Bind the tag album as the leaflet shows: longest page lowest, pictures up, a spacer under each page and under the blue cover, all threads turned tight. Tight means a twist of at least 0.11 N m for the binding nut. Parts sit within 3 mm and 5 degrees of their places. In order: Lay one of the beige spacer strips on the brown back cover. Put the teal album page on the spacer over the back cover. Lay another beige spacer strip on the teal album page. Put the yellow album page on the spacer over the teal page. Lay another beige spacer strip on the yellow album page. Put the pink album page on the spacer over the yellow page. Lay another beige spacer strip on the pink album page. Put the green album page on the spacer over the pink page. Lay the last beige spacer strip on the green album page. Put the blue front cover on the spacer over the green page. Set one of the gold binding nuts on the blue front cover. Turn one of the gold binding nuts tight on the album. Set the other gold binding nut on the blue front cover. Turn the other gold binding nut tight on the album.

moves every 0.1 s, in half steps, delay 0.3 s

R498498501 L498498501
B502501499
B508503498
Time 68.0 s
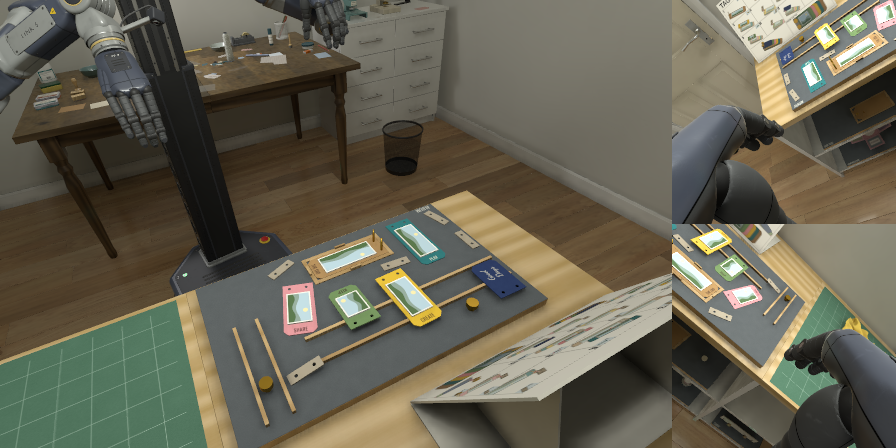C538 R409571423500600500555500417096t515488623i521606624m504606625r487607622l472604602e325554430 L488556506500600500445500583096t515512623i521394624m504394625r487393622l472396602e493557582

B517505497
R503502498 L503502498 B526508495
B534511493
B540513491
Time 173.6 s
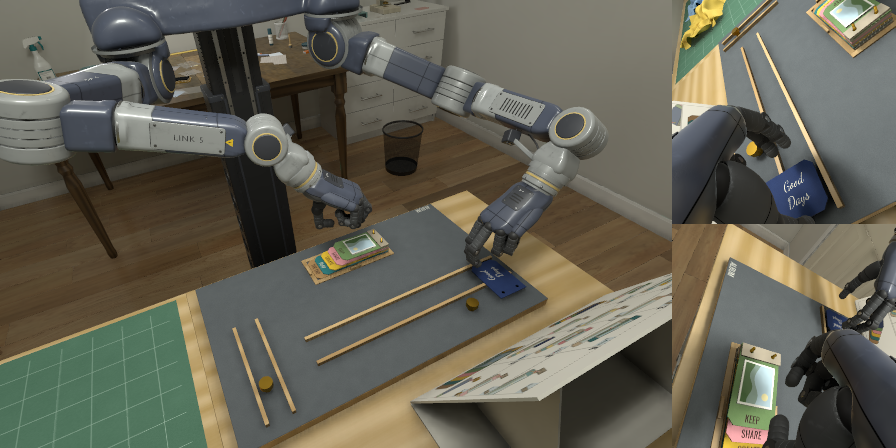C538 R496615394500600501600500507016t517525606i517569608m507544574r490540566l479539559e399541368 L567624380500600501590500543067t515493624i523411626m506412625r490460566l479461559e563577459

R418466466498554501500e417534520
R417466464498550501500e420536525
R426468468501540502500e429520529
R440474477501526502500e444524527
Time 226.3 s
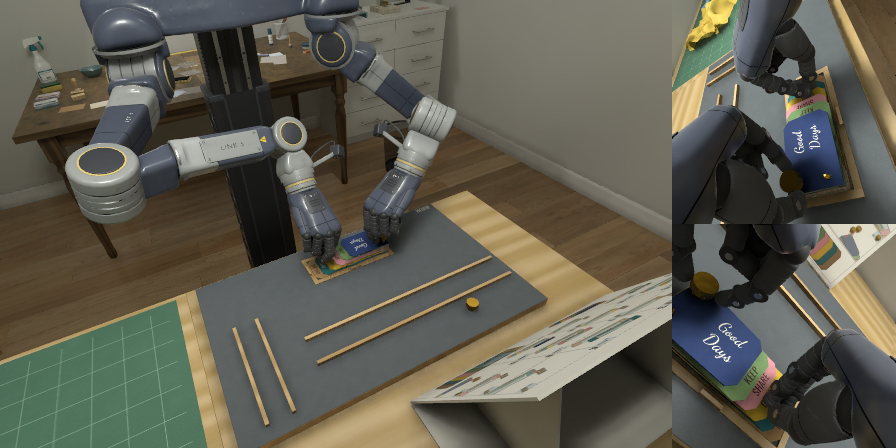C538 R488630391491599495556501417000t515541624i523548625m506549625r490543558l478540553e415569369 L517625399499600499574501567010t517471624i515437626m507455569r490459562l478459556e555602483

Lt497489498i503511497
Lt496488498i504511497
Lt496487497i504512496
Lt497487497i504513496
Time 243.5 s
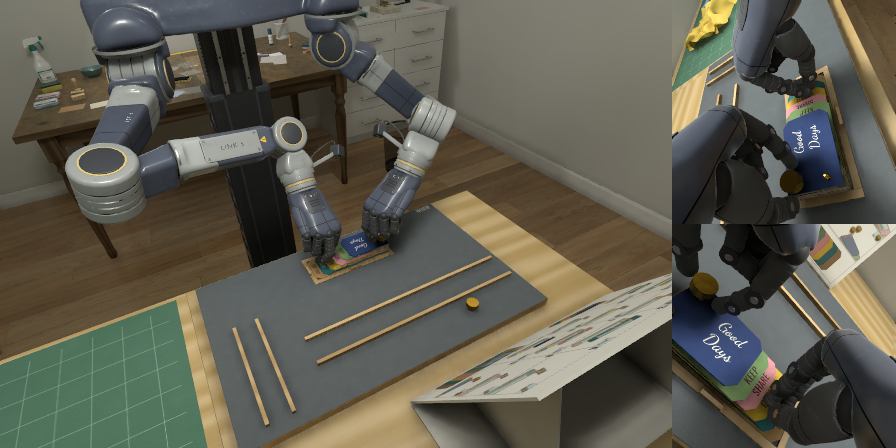C538 R488630391491599495556501417000t515541624i523548625m506549625r490543558l478540553e415569369 L517625399499600499574501567012t508472625i522436626m507455569r490459562l478459556e555602483

Lt499489498i502512498
Lt498490498
Lt497489498
Lt497489497i503511496
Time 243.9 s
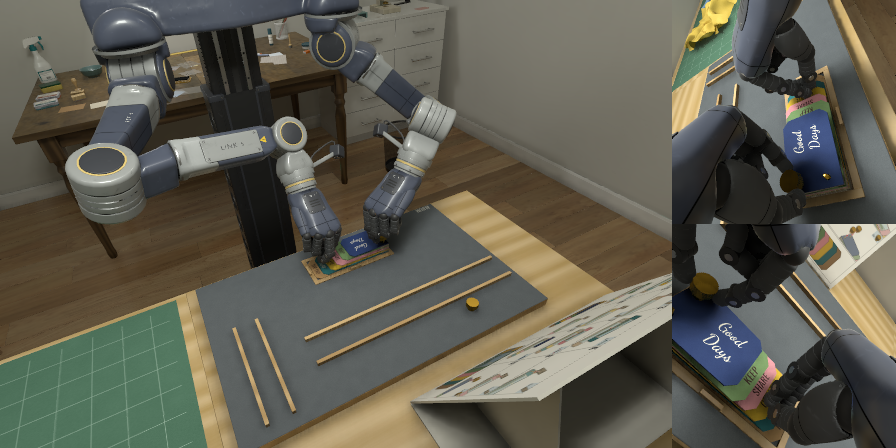C538 R488630391491599495556501417000t515541624i523548625m506549625r490543558l478540553e415569369 L517625399499600499574501567008t516470624i515439626m507455569r490459562l478459556e555602483

Lt497488497i504511496
Lt497487497i505512496
Lt497486498
Lt498486498i502513497
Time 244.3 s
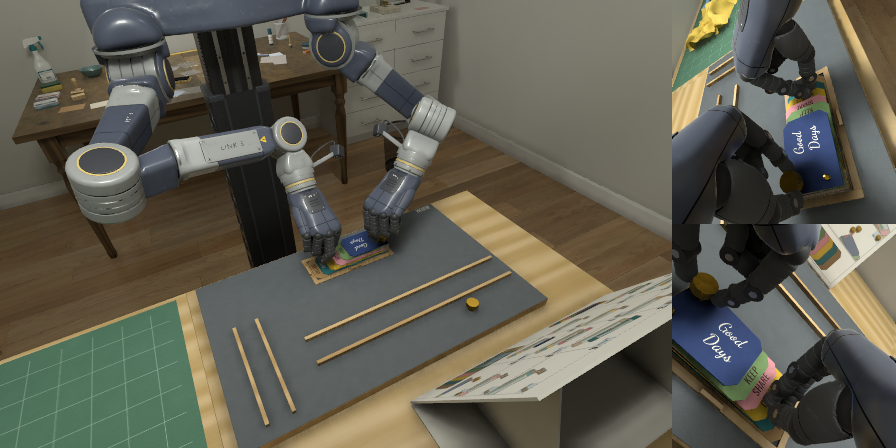C538 R488630391491599495556501417000t515541624i523548625m506549625r490543558l478540553e415569369 L517625399499600499574501567008t513470625i517439626m507455569r490459562l478459556e555602483

Lt500486498
Lt497497500i503503500
Lt496500500i503500500
Lt495501499i504498499
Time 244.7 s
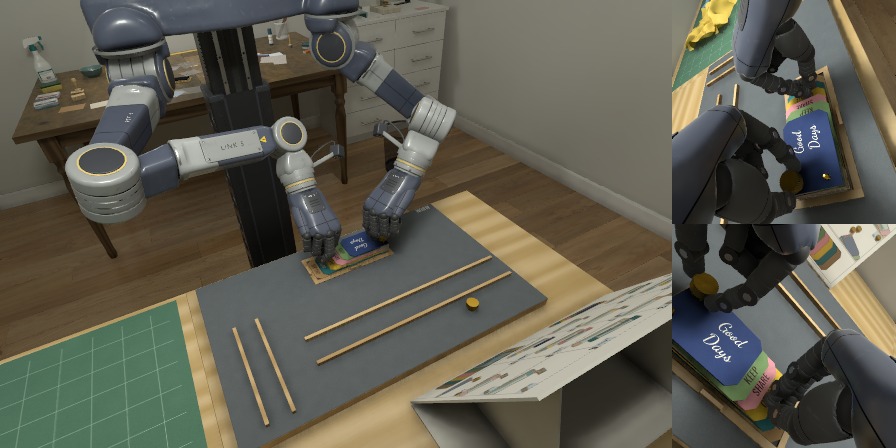C538 R488630391491599495556501417000t515541624i523548625m506549625r490543558l478540553e415569369 L517625399499600499574501567003t506466625i525442626m507455569r490459562l478459556e555602483

Lt499503499i502497499
Lt505506500i496494500
Lt511508500i489493500
Lt514506500i486495500
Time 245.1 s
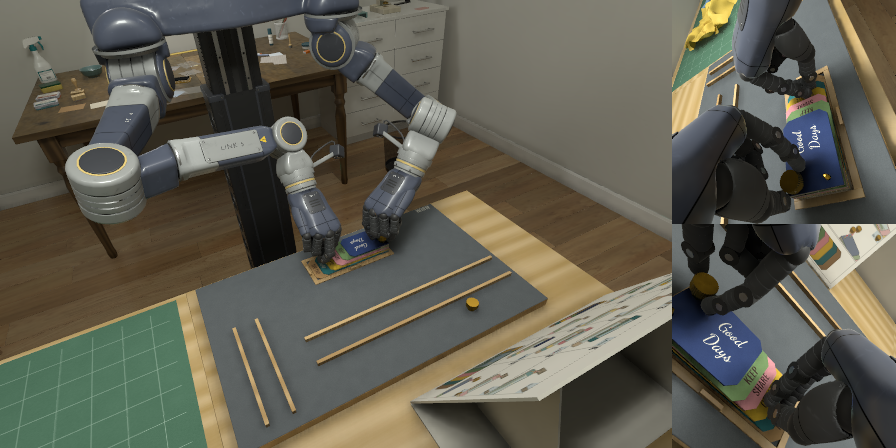C538 R488630391491599495556501417000t515541624i523548625m506549625r490543558l478540553e415569369 L517625399499600499574501567002t501466625i528442626m507455569r490459562l478459556e555602483

Lt511501500i491499500
Lt506495499i497505499
Lt502489498i501511498
Lt500488498i501513498
